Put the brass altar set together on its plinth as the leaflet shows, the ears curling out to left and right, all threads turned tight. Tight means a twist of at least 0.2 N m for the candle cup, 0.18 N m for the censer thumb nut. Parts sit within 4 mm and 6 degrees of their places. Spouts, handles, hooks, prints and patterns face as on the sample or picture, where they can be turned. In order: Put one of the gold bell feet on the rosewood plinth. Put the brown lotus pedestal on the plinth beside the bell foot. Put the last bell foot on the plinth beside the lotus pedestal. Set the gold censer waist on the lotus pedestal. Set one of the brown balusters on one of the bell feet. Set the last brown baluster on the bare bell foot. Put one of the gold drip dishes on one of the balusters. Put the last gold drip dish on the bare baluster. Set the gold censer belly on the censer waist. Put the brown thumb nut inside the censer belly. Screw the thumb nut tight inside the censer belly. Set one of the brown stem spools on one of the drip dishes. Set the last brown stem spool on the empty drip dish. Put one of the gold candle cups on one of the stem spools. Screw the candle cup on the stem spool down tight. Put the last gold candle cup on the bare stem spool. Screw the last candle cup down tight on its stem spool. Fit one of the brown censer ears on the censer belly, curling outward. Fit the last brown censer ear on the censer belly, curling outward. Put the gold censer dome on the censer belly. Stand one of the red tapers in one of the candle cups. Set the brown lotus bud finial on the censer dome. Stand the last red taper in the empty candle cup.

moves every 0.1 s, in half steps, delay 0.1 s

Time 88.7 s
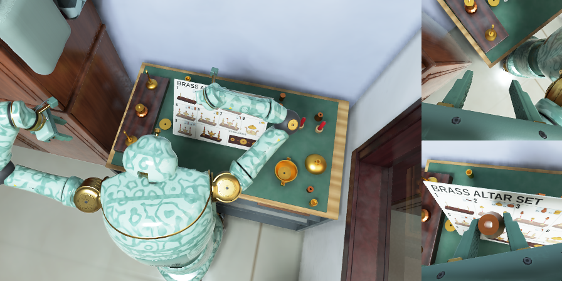C569 R489779405494586550599499513036e558761367 L366759361528595515544501410058e312762325

R395498533
R396502535
R399506541502498501500
R402510544
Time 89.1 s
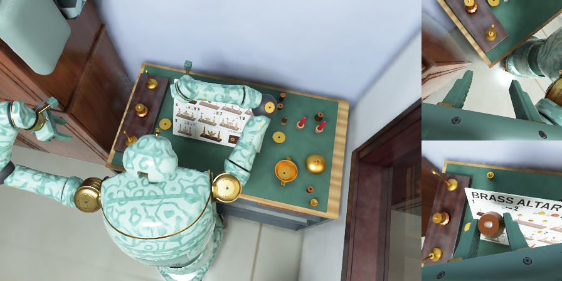C569 R463780414493586550599500514036e533756382 L366759361528595515544501410058e312762325

R405516549
R407522555
R413528562
R420534564502502499500e416512511
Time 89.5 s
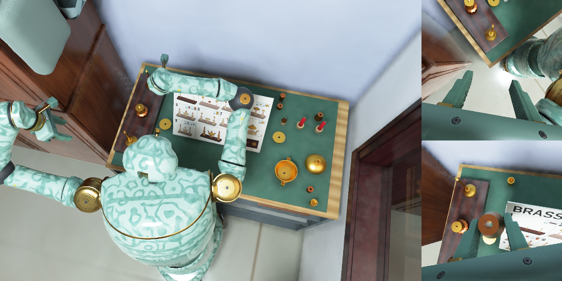C569 R445783423493586550599500515036e518757387 L366759361528595515544501410058e312762325

R429542570
R437546574502502501500
R445554576503504503500e430530502
R454558578505504503500
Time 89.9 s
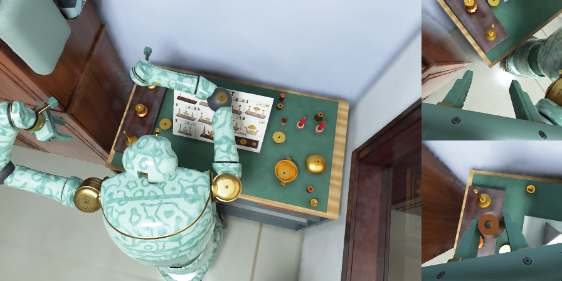C569 R429792438494587550599500513036e499762389 L366759361528595515544501410058e312762325

R463558574506502500500
R474554567506502500500
R484542550
R492528533502502501500
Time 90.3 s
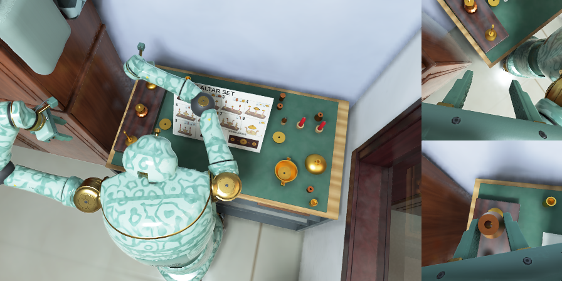C569 R419805453495585552599500511036e484769387 L366759361528595515544501410058e312762325

R498512517
hold
hold
hold
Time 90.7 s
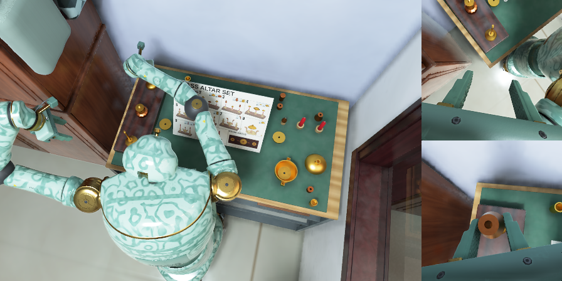C569 R418809457494585553600501510036e480772386 L366759361528595515544501410058e312762325

R502506501
R502514501
R502516501
R502516499
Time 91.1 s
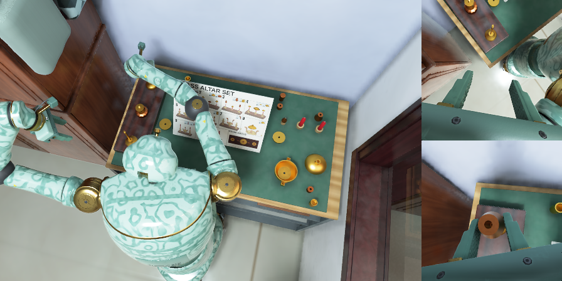C569 R418811458494585553600500510036e480773387 L366759361528595515544501410058e311762325

R501524498
R501536498
R502550499e505522505
R502560499e505520503
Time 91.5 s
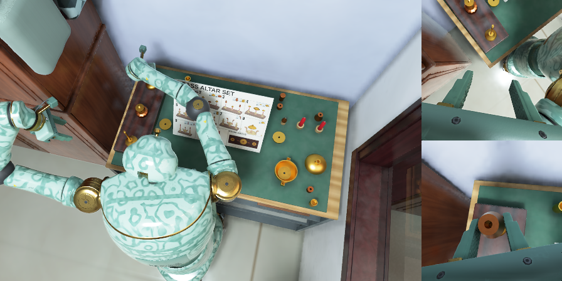C569 R418818458494585553600500510036e481778387 L366759361528595515544501410058e311762325

R502562499e502526501
R502560499e500532500
R502550499e500528500
R502538499
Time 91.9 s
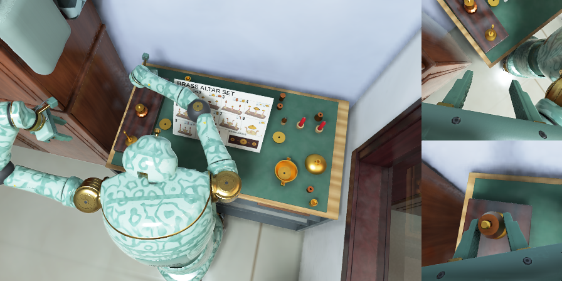C569 R418830458495585553600500510036e481782387 L366759360528595515544501410058e311762325

R502524499
R502514499
hold
hold
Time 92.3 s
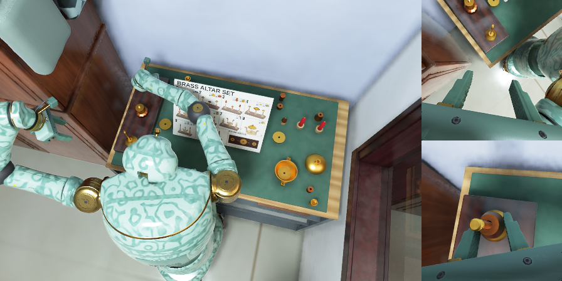C569 R418836458494584553600500510036e481786387 L366759360528595515544501410058e311762325

hold
R500498500500500500500
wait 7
R500498500500500500520
hold
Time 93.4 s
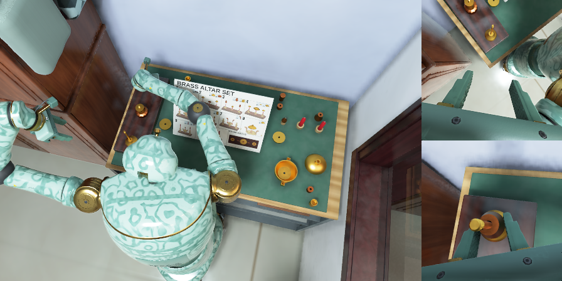C569 R418836458494585553600500510036e481786387 L366759361528595515544501410058e312762325

hold
hold
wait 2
R501484498
R501466498
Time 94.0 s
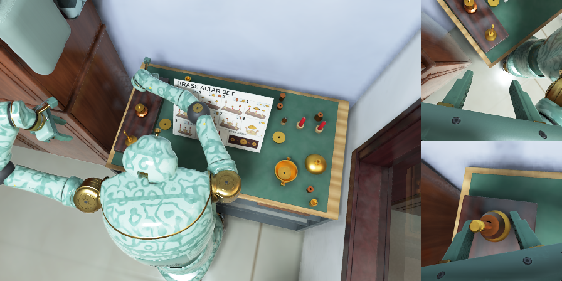C569 R418836458494585553600500510056e481786387 L366759361528595515544501410058e311762325

R505438497
R510416497
R519400495
R530396490498500499500
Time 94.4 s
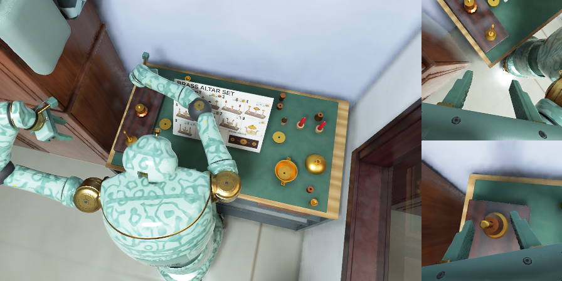C569 R419824458494584553600500510056e483778388 L366759361528595515544501410058e311762325

R550404487
R566416483498500499500
R584430480496502499500
R593440478
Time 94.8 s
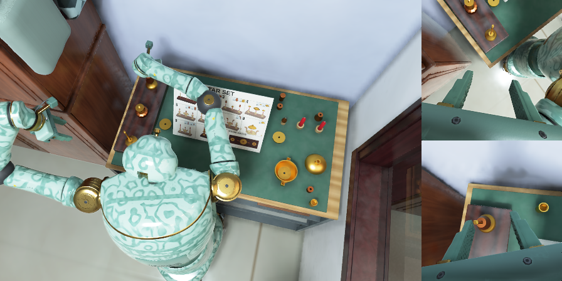C569 R431802454495585552600500510056e499763389 L366759361528595515544501410058e311762325

R599450476496502501500
R602458478496500499500
R606466477496500499500
R607474476496502499500
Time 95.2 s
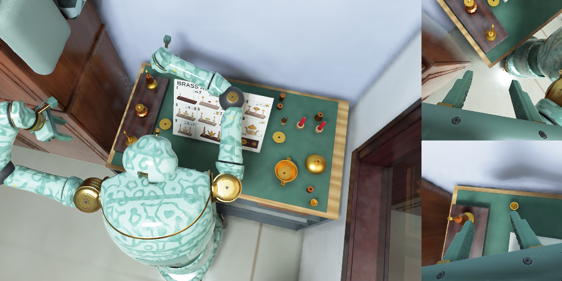C569 R450792450495586551600500509056e515758387 L366759361528595515544501410058e311762325

R609478476496502499500
R609482476496502499500
R609486474496502499500
R609490474496502499500
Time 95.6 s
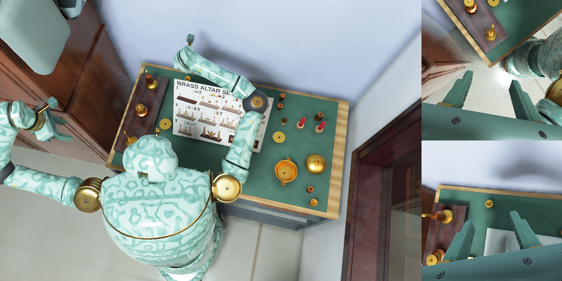C569 R473787445496587549600500508056e535756381 L366759361528595515544501410058e311762325

R611492475496502499500
R611496475496500499500
R611500473496500499500
R609502474496502499500
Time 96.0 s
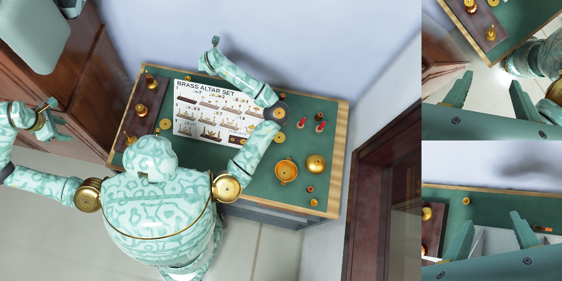C569 R500785439496588546600500508056e557758368 L366759361528595515544501410058e311762325

R609506474496502499500
R609508474496502499500
R607512474496502499500
R607514474496502499500
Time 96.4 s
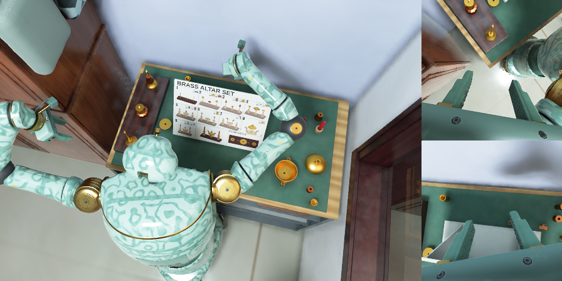C569 R521786435497590544600500507056e567762358 L366759361528595515544501410058e311762325

R607518474
R607520474496502499500
R605524475
R603528475496502499500
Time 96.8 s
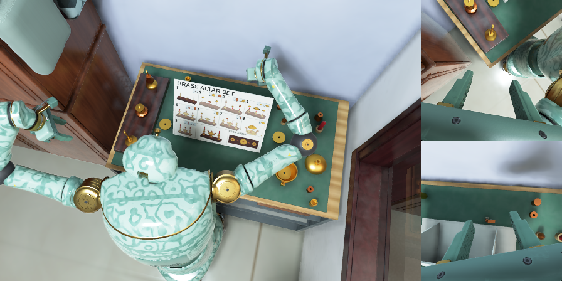C569 R544790429497591542600500506056e576768346 L366759360528595515544501410058e311762325

R603532475
R603534475498502499500
R601536476498502499500
R599540476498500499500
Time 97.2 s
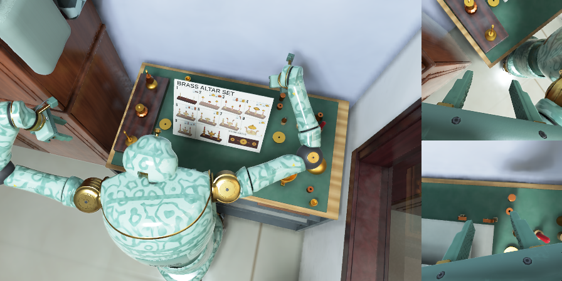C569 R569798424498592540600500505056e581775334 L366759361528595515544501410058e311762325

R597544477498500499500
R597548477498502499500
R595550475496502499500
R593554476
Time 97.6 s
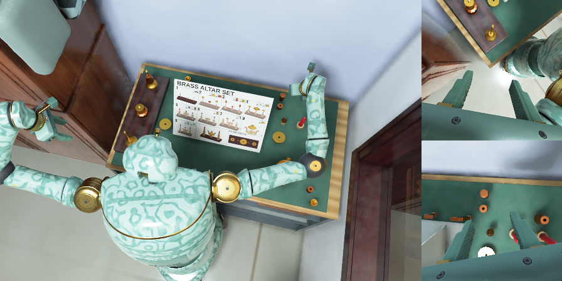C569 R588807419498592538600500505056e582777329 L366759361528595515544501410058e311762325

R589558477498502499500
R587560477
R581558479
R570554482498502499500
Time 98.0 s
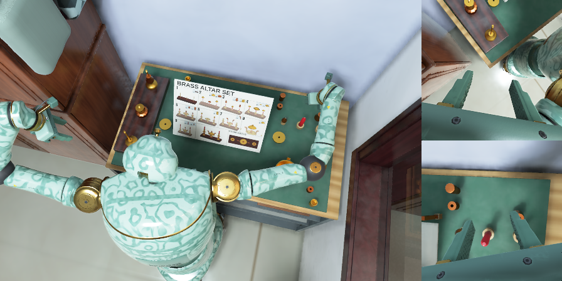C569 R608820414499593536600500504056e583779328 L366759361528595515544501410058e311762325

R550540487
R531526492
R515512494
R505504497500500500500
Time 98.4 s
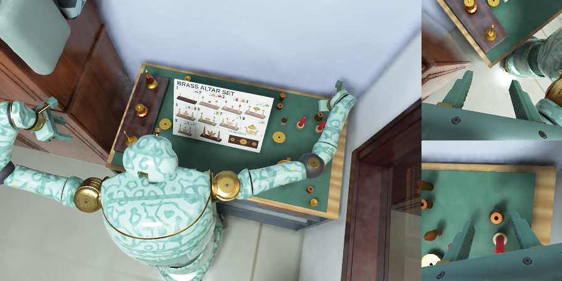C569 R620830411499594535600500503056e582780330 L366759361528595515544501410058e311762325

hold
hold
R498512501500500500485
R500528500
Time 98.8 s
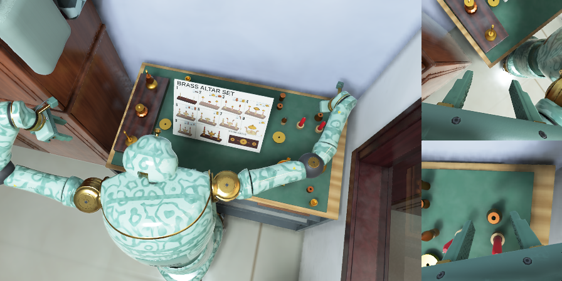C569 R620830411499594535600500503056e582780331 L366759361528595515544501410058e311762325

R500542500
R500548500
R499546498
R499540498
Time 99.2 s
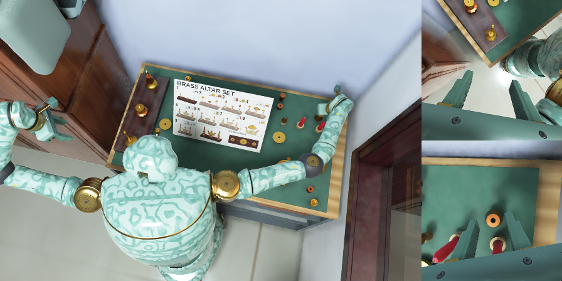C569 R620840411499594535600500503041e582782331 L366759361528595515544501410058e311762325

R499530498
R500520500
hold
hold
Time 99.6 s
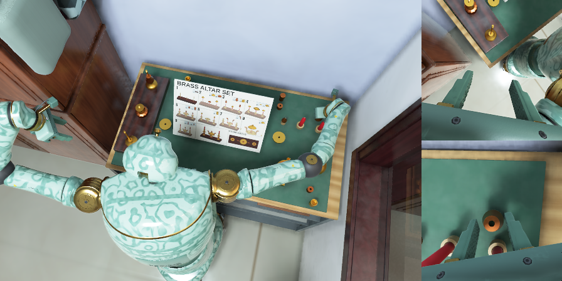C569 R620846411499594535600500503041e582783332 L366759361528595515544501410058e311762325

hold
R499500498500500500460
hold
hold
hold
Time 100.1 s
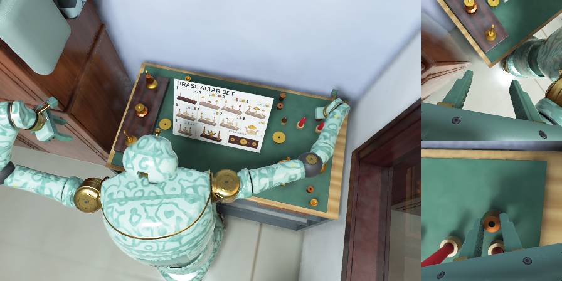C569 R620846411499594535600500503023e582783332 L366759361528595515544501410058e311762325

hold
hold
R500484500
R498466499
R495442495
